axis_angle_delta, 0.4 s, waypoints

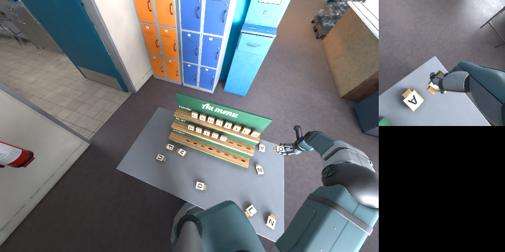R 598 323 70, -46 35 -82, 71 -41 -57, 0, tips 52 61 110, 21 42 64, 4 51 120. Base. Head 70 58. Camera -36 238 828, 18 50 -84, 94 -34 0

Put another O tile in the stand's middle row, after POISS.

position: -5.0 -0.1 5.4; rotation: 0.25 -0.66 0.71 16.1; gripper: 0.0; thumb: -0.6 0.3 0.0; index: 0.0 0.0 0.0; middle: 0.0 -0.2 -0.1
base: 0.0 0.0 0.0
head: -0.1 0.0
